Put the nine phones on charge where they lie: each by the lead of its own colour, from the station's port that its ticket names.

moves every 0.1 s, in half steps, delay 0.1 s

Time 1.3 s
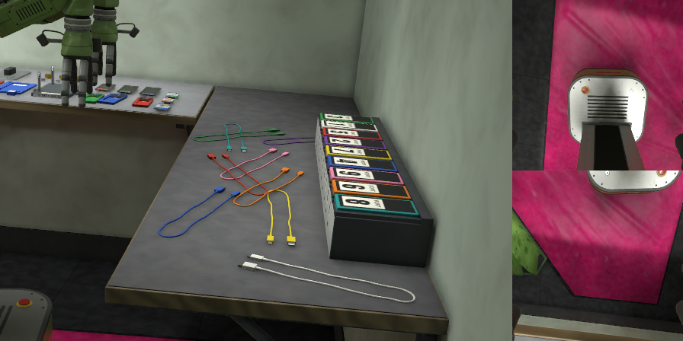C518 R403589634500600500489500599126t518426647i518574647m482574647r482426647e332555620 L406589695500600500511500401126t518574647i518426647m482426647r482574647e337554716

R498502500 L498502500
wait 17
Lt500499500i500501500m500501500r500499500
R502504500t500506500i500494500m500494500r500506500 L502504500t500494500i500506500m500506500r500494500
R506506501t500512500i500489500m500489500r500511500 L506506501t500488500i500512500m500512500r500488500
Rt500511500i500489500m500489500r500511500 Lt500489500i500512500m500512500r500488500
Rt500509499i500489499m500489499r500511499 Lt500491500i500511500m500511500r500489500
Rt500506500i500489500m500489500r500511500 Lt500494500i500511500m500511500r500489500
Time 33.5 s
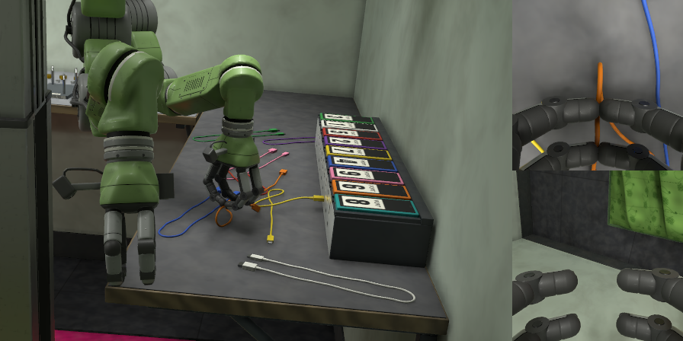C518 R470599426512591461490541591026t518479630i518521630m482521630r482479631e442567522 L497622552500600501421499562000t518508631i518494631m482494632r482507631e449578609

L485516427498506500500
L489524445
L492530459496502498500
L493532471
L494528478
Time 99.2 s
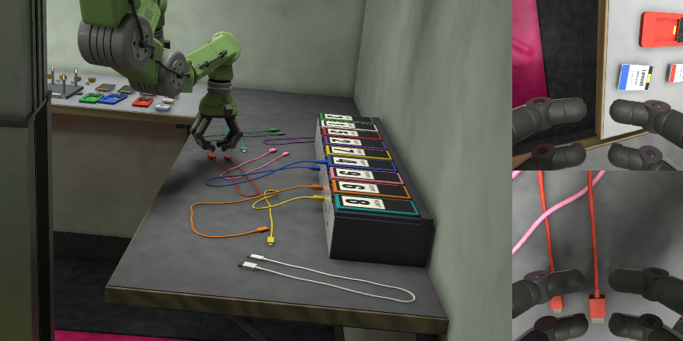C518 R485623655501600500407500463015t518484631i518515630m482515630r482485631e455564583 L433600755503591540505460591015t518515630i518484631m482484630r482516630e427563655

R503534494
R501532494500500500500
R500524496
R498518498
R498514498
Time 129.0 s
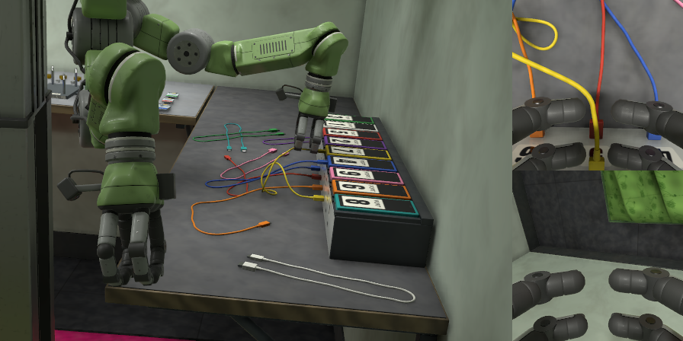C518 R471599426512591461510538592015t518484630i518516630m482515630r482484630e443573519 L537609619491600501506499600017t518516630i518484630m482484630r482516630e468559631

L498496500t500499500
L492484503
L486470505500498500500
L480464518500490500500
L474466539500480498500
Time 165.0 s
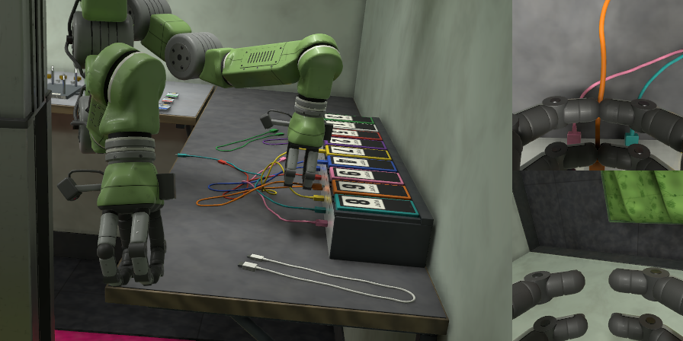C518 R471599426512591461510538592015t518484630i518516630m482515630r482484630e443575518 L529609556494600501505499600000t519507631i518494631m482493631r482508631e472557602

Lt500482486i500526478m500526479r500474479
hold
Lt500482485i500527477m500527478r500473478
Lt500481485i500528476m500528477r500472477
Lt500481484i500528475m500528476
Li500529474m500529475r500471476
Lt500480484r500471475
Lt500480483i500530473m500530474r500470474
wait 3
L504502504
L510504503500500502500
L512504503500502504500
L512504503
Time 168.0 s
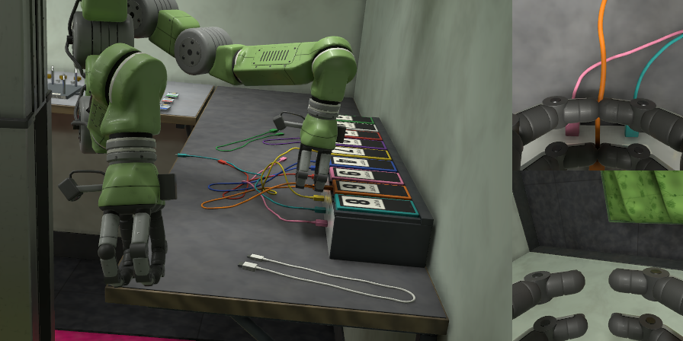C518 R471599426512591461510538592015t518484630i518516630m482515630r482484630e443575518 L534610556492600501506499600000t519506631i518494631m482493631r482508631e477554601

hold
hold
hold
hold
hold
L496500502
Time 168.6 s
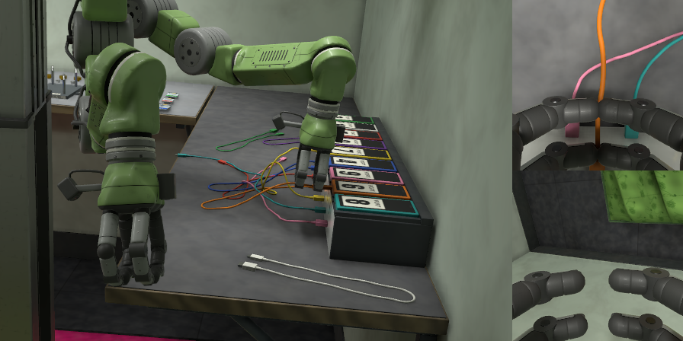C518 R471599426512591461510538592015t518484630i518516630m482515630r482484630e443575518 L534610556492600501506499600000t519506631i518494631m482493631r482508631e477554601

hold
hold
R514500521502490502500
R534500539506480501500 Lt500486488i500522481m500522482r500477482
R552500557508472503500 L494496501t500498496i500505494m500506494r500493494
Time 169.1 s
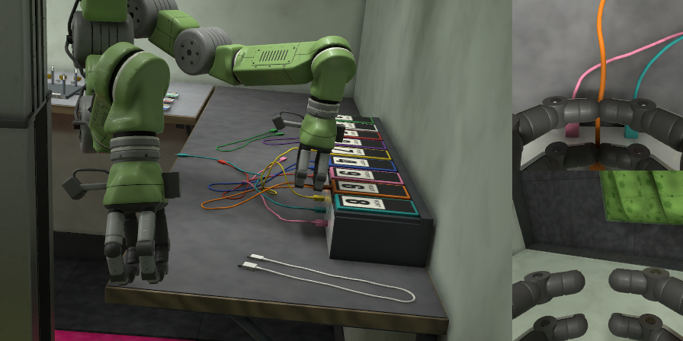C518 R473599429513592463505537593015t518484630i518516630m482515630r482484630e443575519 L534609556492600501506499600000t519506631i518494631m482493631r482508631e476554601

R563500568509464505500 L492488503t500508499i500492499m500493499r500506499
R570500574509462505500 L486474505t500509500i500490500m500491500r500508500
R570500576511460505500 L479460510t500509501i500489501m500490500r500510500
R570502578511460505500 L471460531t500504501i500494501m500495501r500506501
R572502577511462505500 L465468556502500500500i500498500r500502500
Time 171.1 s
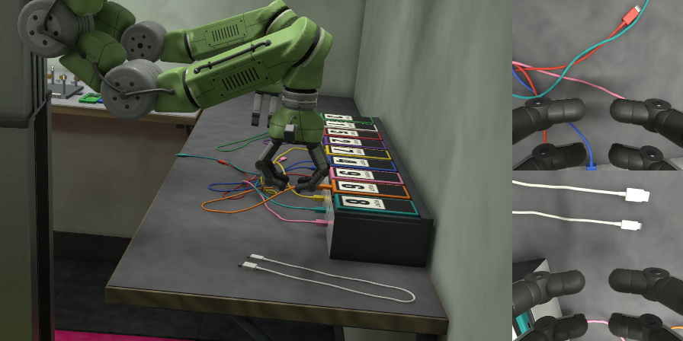C518 R524599527501600500401501516015t518484630i518516630m482515630r482484630e451564537 L513599639496599514507486599016t519515630i518484630m482484630r482516630e441557636

R494502603502464500500 L491504609508500499500
R482500600502464500500 L490502607508500499500
R469500597502462500500 L488502606506500497500
R457502595502462500500 L482502606506500497500
R449502593502462500500 L476504607508500499500
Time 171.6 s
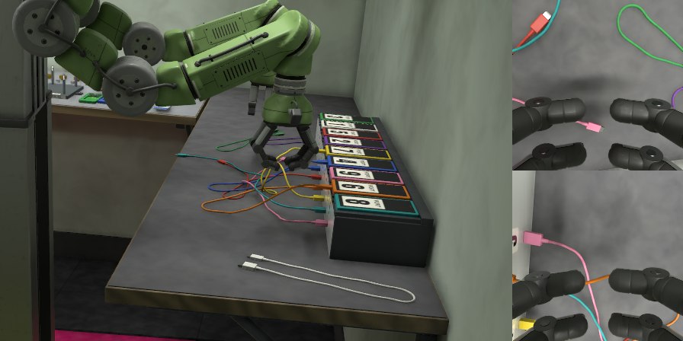C518 R519599555500600499402500481015t518484630i518516630m482515630r482484630e448563541 L510600669497598519506481598016t519515630i518484630m482484630r482516630e439559640

R447502592502464500500 L472502605508500499500
R447502592502464500500 L468502604508500497500
R447502592502462502500 L462502600508500497500
R449502591502462502500 L455502597508500499500
R449504591502464500500 L449502595508500499500
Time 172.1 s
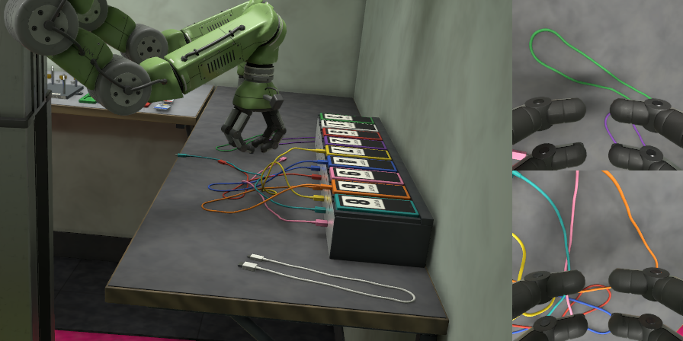C518 R505599580500600499415500448015t518484630i518516630m482515630r482484630e443563543 L502600697499597524506476597016t519515630i518484630m482484630r482516630e438560644

R451508591502464500500 L445502592508500499500
R453516591502464502500 L438504588506500499500e489498511
R455524591502464502500 L436502583506500497500
R457530591502464500500 L429502579508500497500
R459534590502464500500 L425502576508500499500
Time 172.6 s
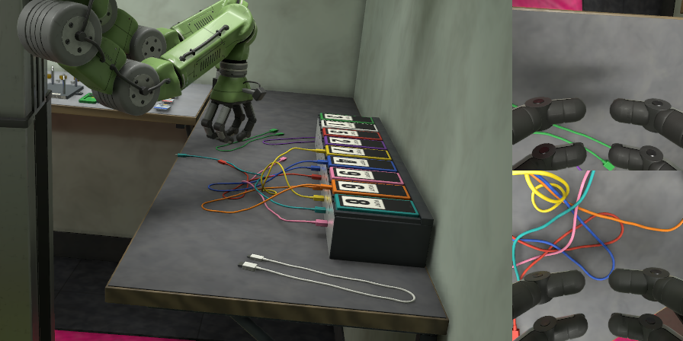C518 R492603606500600499438499422015t518484630i518516630m482515630r482484630e445565549 L486600721501596529506471596016t519515630i518484630m482484630r482516630e436561648

R459534590502464502500 L420500570506500499500
R461532592502466502500 L416500565506500499500
R465532594504466500500 L411502557508500499500
R465532594504464500500 L409502551508500499500
R467526594504464500500 L406500545506500499500
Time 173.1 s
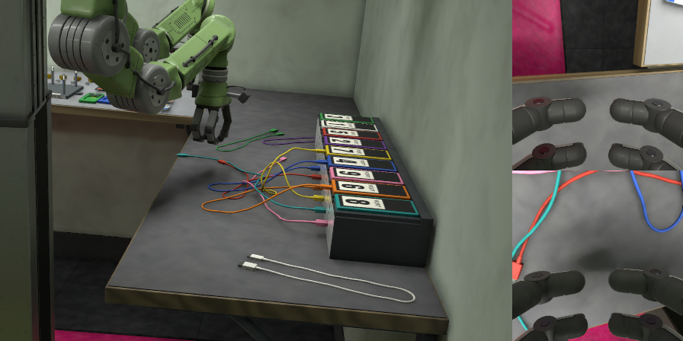C518 R482612632500600499468499405015t518484630i518516630m482515630r482484630e449568563 L464600740502594534506466594016t519515630i518484630m482484630r482516630e432563651

R469522595504464500500 L404500544506498499500
R471526593502466500500 L402502542506498499500
R474530587502468500500 L405502539506500499500
R479532572504474500500 L421500532506500499500
R485528554504480500500 L440500522
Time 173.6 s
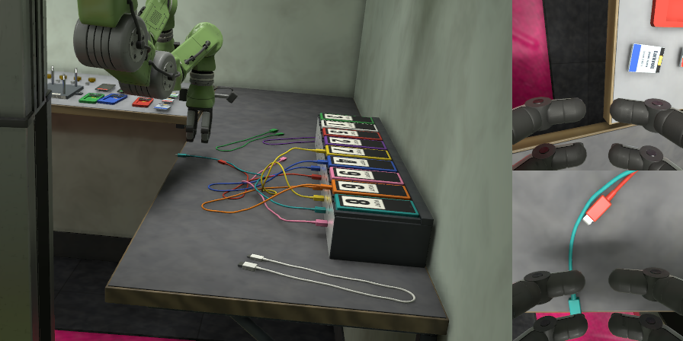C518 R473619657501600498500498400015t518484630i518516630m482515630r482484630e450565582 L438601753503592539505461592016t519515630i518484630m482484630r482516630e428564654

R495518527 L467498511
R501506506 L490500501502500502500
hold
hold
hold
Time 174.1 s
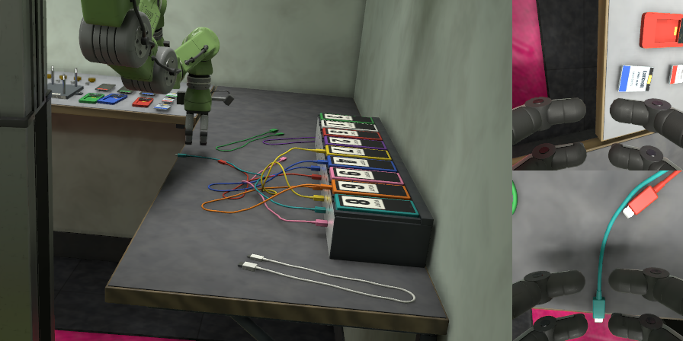C518 R472622662501600500506500400015t518484630i518516630m482515630r482484630e451563588 L432600755503592540505460591016t519515630i518484630m482484630r482516630e427564655

R500502500
L500502498
hold
L500500496
hold
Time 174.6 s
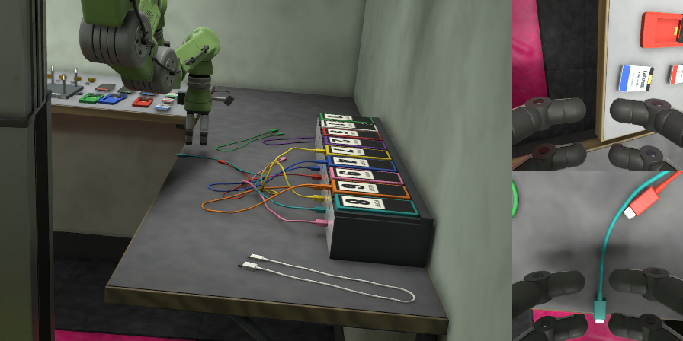C518 R472622662501600500506500400015t518484630i518516630m482515630r482484630e451563588 L432601755502592540505460591016t519515630i518484630m482484630r482516630e427564655

hold
hold
R500514498
R500526496500502500500
R500532496500504500500
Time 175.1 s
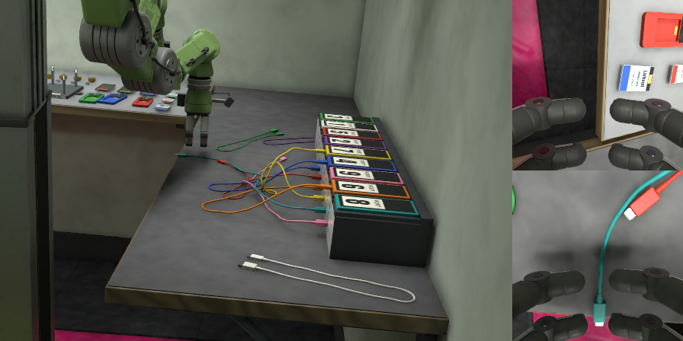C518 R472624662501600500506500400015t518484630i518516630m482515630r482484630e451564588 L432600755503592540505460591016t519515630i518484630m482484630r482516630e427564655

R500532496502504500500
R500530496
R500524496500502500500
R500516498
R500510498
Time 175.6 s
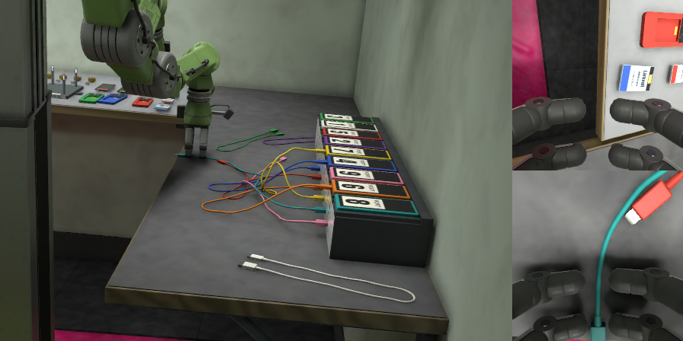C518 R472631661500600500503500400015t518484630i518516630m482515630r482484630e451566587 L432600755503592540505460591016t519515630i518484630m482484630r482516630e427564655

hold
R500504498
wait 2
Rt500504500i500495500m500495500r500505500
hold
Rt500504500
Rt500503500i500495500m500495500r500504500
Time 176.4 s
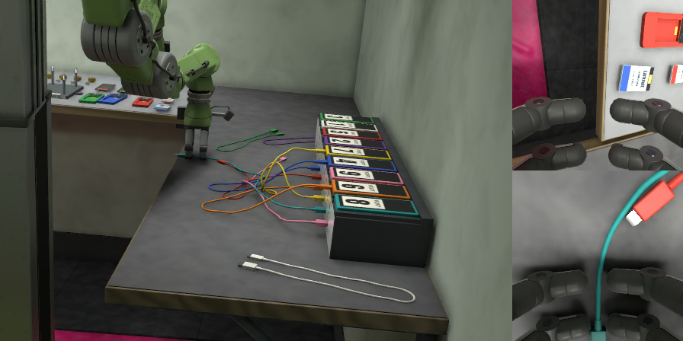C518 R472632661500600500503500400010t518487630i518513630m482512630r482488630e451566587 L432600755503592540505460591016t519515630i518484630m482484630r482516630e427564655

Rt500503500i500495500r500504500
R498504498t500503500m500496500r500504500
Rt500504500i500495500m500496500r500504500
Rt500504500i500495500m500501500r500499500
Rt500504500m500501500
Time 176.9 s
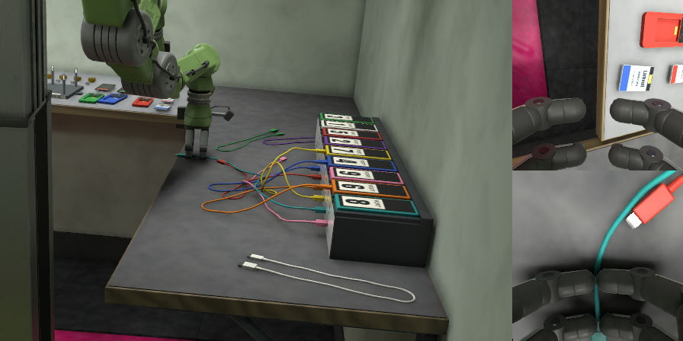C518 R472632662500600500503500400000t518492630i518507630m482508630r482492630e451566587 L432600755503592540505460591016t519515630i518484630m482484630r482516630e427564655

Rt500505500i500495500r500499500
Rt500502499i500496498m500497499r500503499
Rt500504496i500492495m500492496r500508496
Rt500505496i500491494m500491496r500509496
Rt500504497i500493496m500494497r500506497
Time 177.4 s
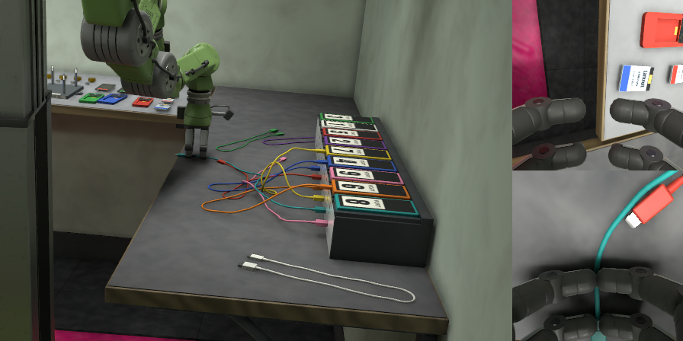C518 R472632662501600500503500400000t518493631i518506631m482508630r482492630e451566587 L432600755503592540505460591016t519515630i518484630m482484630r482516630e427564655

Ri500492496m500493497r500507497
R498504496t500505496i500491495r500508496
R498500498m500492496
R498492498t500507496i500490494m500491495r500509495
R498484498i500489493m500490494r500510494
R500480498t500505497i500492495m500493496r500507496
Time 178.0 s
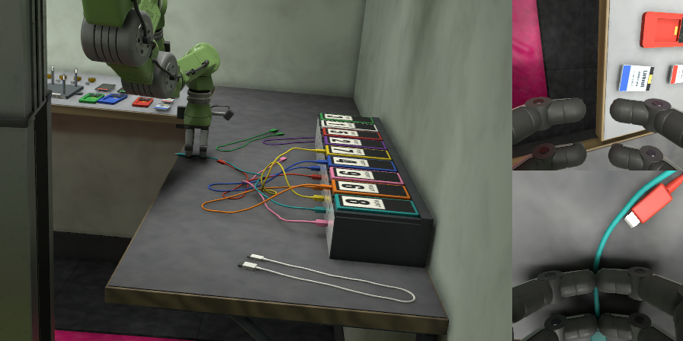C518 R472631662500600500503500400000t518492631i518506631m482508630r482492630e451566587 L432600755503592540505460591016t519515630i518484630m482484630r482516630e427564655

R500480498i500493496m500494497r500506497
R498478498
R498484498
R500492498
hold
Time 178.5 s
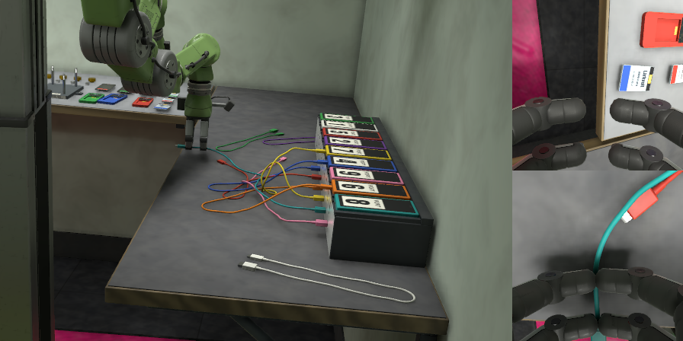C518 R472626661501600500503500400000t518492631i518506631m482508631r482492630e451565587 L432600755503592540505460591016t519515630i518484630m482484630r482516630e427564655

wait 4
R500502496
hold
hold
hold
R506492479500514500500t500507496i500489494m500490495r500510495
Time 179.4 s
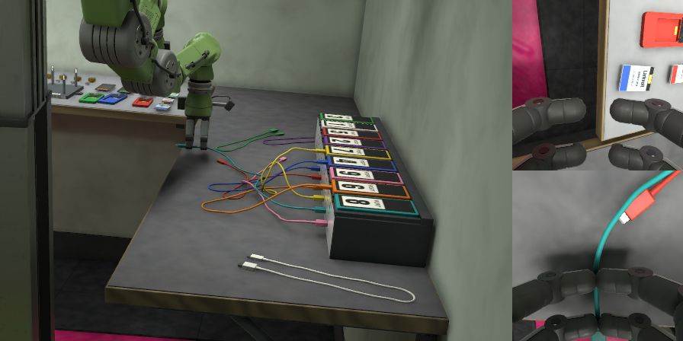C518 R472625661500600500503500400000t518492631i518506631m482508631r482492630e451565587 L432600755503592540505460591016t519515630i518484630m482484630r482516630e427564655

R514480458500532500500t500510493i500485490m500486491r500515491
R524470439500548498500t501512492i500482488m500484489r500517489
R529464425500556498500t501514490i500480485m500480486r500520486
R530462419500562498500t500516488i500477482m500478483r500522483
R530460421498564498500t500517487i500475480m500476481r500524481
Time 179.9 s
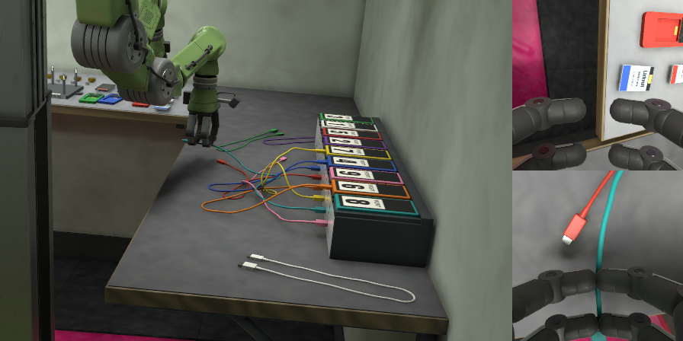C518 R477619649501600500471501404000t518493631i518506631m482508631r482492631e451568577 L432600755503592540505460591016t519515630i518484630m482484630r482516630e427564655

R530460421496564500500i500474479m500475480r500525480
R530460421496564500500t500517486i500474478
R532460420496564498500t500518485i500473477m500474479r500526479
R532460420498564498500m500474478r500527478
R532464420498562500500t500519485i500472476m500473478
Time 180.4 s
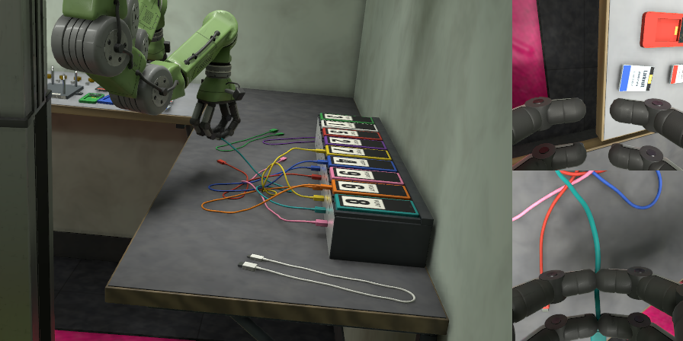C518 R486607628502600499422501437000t518493631i518506631m482507631r482492630e450568563 L432601755503592540505460591016t519515630i518484630m482484630r482516630e427564655

R532468418496564500500t500519484i500472475m500472477r500528477
R534478414496564500500i500471474m500472476r500528476
R536490412496564500500t500520483m500471475r500529475
R536498412496564500500i500470473
R537502410496564500500m500471474r500530474
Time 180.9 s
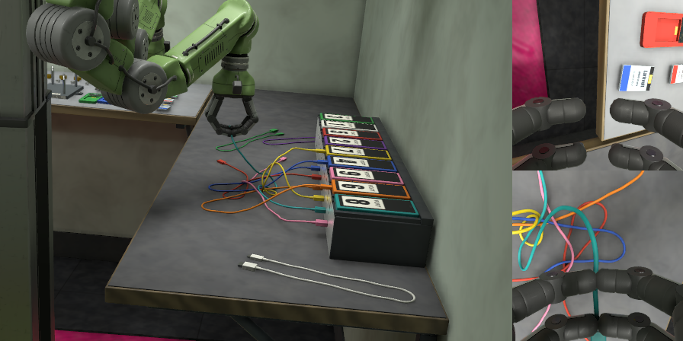C518 R495600605500600497400500492000t518493631i518506631m482507630r482492630e448565552 L432600755503592540505460591016t519515630i518484630m482484630r482516630e427564655

R537502410496564500500
R537502410496564500500t500521482
R537504410496564500500
R537504410498564500500
R542502413498562500500
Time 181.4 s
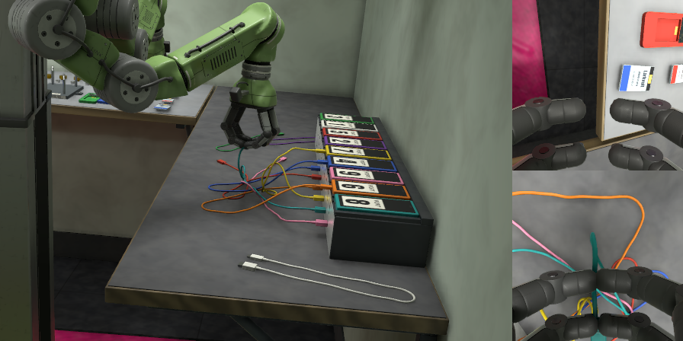C518 R505599581497600496413499550000t518494631i518506631m482507630r482492630e445562545 L432600755503592540505460591016t519515630i518484630m482484630r482516630e427564655

R546502415496562500500
R550504417496564500500
R552504420498564500500
R552508420498562500500
R546514421498560500500
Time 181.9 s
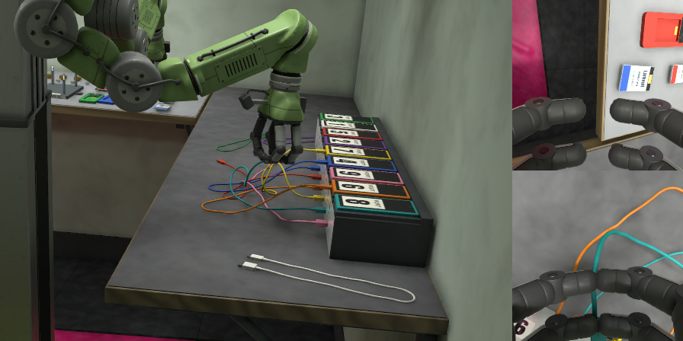C518 R518600559494600498457499590000t518494631i518506631m482507630r482492630e450561543 L432600755503592540505460591016t519515630i518484630m482484630r482516630e427564655

R532522420498558500500
R519530424498550500500
R510534437500534500500
R505532453500518498500
R507524473
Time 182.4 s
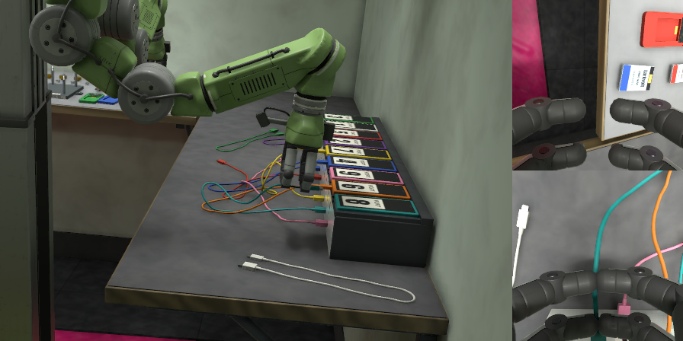C518 R526606539492600501503499600000t518494631i518506631m482507630r482492630e457566539 L433600755503592540505460591016t519515630i518484630m482484630r482516630e427564655

R511516487
R508508495498500500500
hold
hold
hold
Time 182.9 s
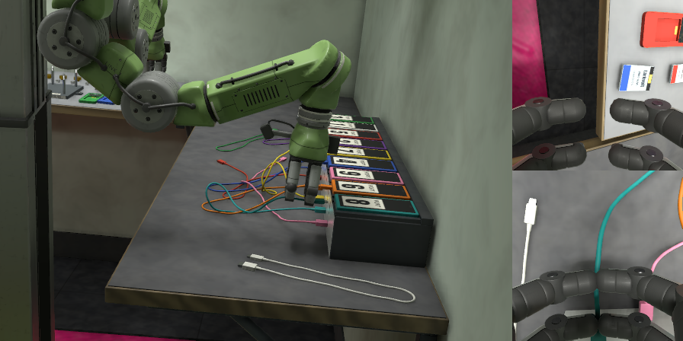C518 R528609535492600501507500600000t518494631i518506631m482507630r482492630e459569538 L433600755502592540505460591016t519515630i518484630m482484630r482516630e427564655

hold
hold
hold
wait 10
R506502499500500502500
R512504499
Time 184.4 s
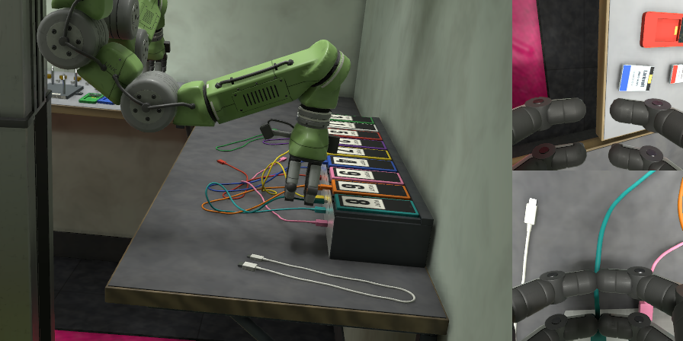C518 R528609535492600500506500600000t518494631i518506631m482507630r482492630e459569538 L432600755503592540505460591016t519515630i518484630m482484630r482516630e427564655

R512504499500500502500
R510504499e512486499
R508502499e510484499 Le500496500
R506500499
R506502499
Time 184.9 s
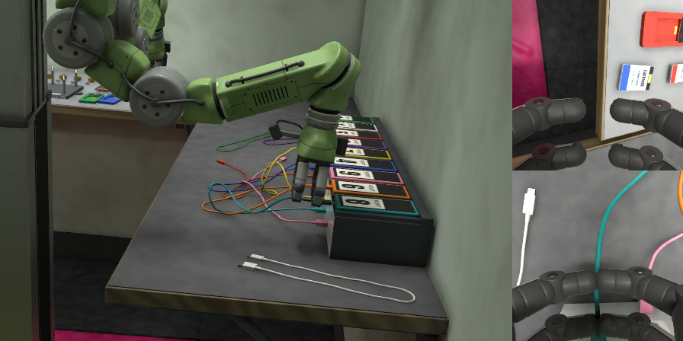C518 R531609536490600500506500600000t518494631i518506631m482507630r482492630e462566538 L433600755502592540505460591016t519515630i518484630m482484630r482516630e427563655

R510502497
R514502497
R518500496
R522500496
R524500496
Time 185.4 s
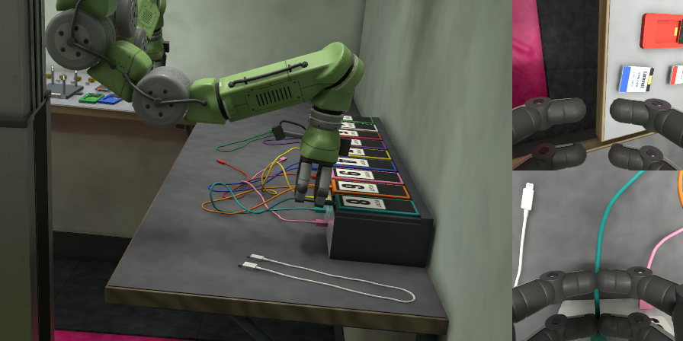C518 R533610535490600501507500600000t518494631i518506631m482507630r482492630e464566538 L432600755503592540505460591016t519515630i518484630m482484630r482516630e427564655

R516502496
R512502497
R504502498
R496502498
R496502498
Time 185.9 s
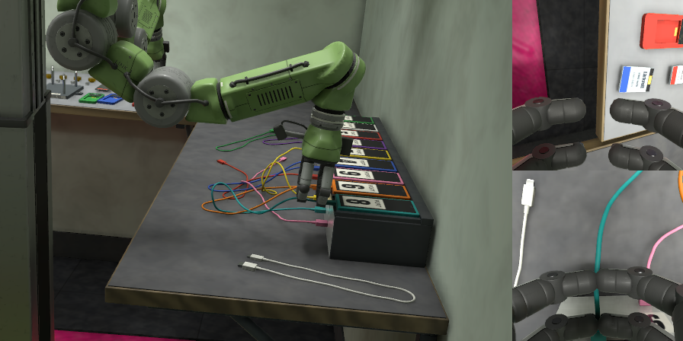C518 R533609535491600500506500600000t518494631i518506631m482507630r482492630e465566538 L432600755503592540505460591016t519515630i518484630m482484630r482516630e427564655

hold
hold
R496502498t501520483m500471475r500529475 L517500484498494498500
Rt501514488i500478481m500478482r500522482 L541500468494486499500
R498498498t500502495i500495493m500494494r500506494 L562500454492480501500
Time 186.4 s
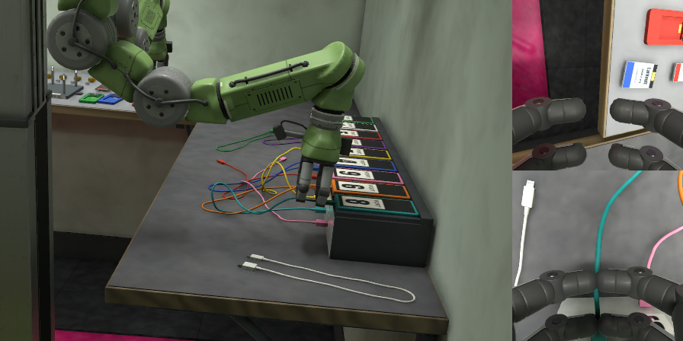C518 R533609535491600500506500600000t518493631i518506631m482507630r482492630e464566538 L435600753502592539502461592016t519515630i518484630m482484630r482516630e427564654

R496490498t500492499i500508499m500507499r500494499 L575500444490478501500
R492476499502498500500t500491500i500511500m500509500r500492500 L580500440488476499500
R484464500502494500500t500491501i500512501m500510501r500491501 L580500440488474497500
R479462494500484500500t500496501i500506501m500505501r500495501 L578502436488474497500
R477470488500470500500i500501501r500498501 L578500434488474497500
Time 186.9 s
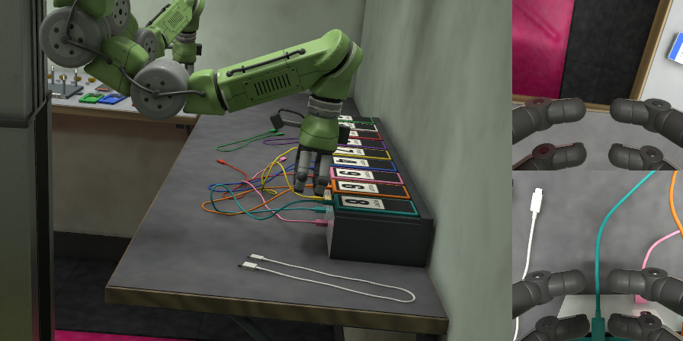C518 R531603535491600501503500600016t518484630i518516630m482516630r482485630e463563538 L456600737494595530481470593016t519515630i518484630m482484630r482516630e431563650

R482484484500456500500t500501500m500499500 L574500430487474495500
R488496479500446498500t500501500 L573500424489474495500
R492502477500442498500 L569500423489474495500
R491502475500440498500 L567500423487474493500
R489502475502440498500 L565502421487474493500
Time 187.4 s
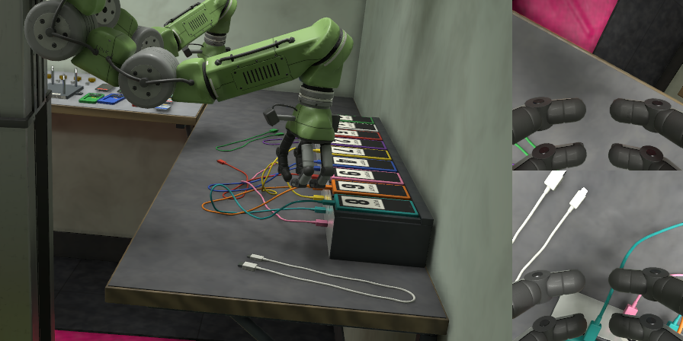C518 R527600530493600497458500591015t518484630i518516631m482516630r482484631e458558538 L476600717491598519457479588016t519515630i518484630m482484630r482516630e434561648

R490502477502440498500 L567500421489474493500
R490502477500440498500 L567500423489474493500
R490502477500440498500 L567500423489474493500e518492498
R492502477502440498500e490494499 L569500423489474491500e518486498
R492502477502440498500 L569502423489474491500
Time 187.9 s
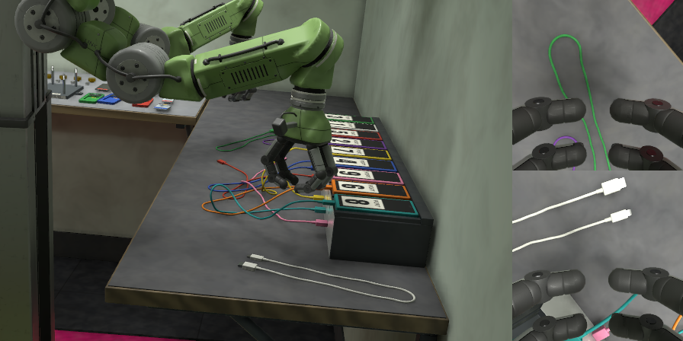C518 R525599524497600495415500553015t518484630i518516631m482516630r482484631e453556537 L495599695493599508436489576016t519515630i518484630m482484630r482516630e439560647

R490504477502440500500 L569502425491474491500
R491500475502440500500e494502497 L569500425491474491500
R492500477502440500500 L569500425493474491500
R492502477502440500500 L569500425495474492500
R491500475502440500500e496500496 L565504429496476496500e533480493
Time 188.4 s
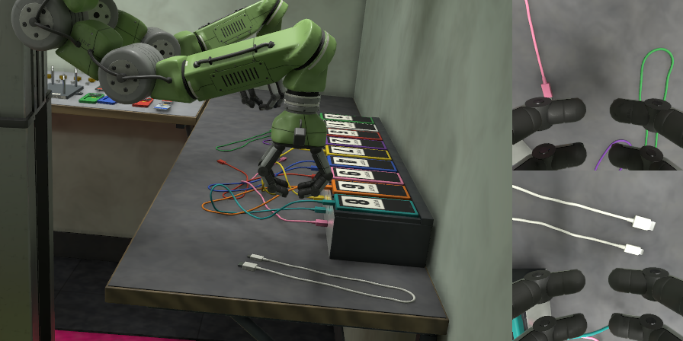C518 R523600517500600496400500499015t518484630i518516631m482516630r482484631e450556536 L514599674499600501418499558016t519515630i518484630m482484630r482516630e446562646

R491502475502440500500e498506496 L558516438498478498500e531480491
R492502477502438500500e498500496 L542536456498484498500
R490504479500438500500e500500496 L524558476500492498500e512516499
R488500479500440500500 L511572491500496496500
R488500479502440500500 L502578498
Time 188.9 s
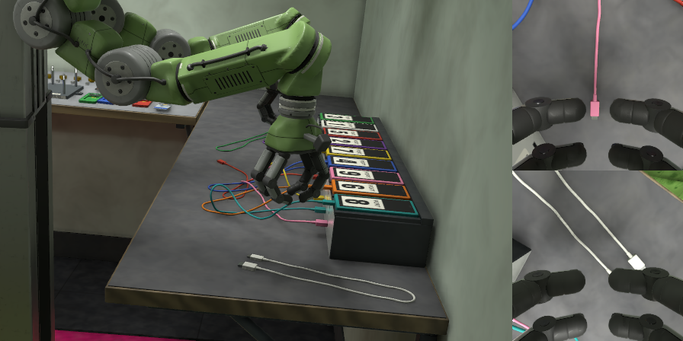C518 R522600511502600498417500444015t518484630i518516631m482516630r482484631e449557535 L526608662499600500411499545016t519515630i518484630m482484630r482516630e453562644

R486502479502440502500 L498570500
R486502479500442502500 L498554500
R488510479500444502500 L500530500
R490520481500452500500
R493538489500466500500 L498502500
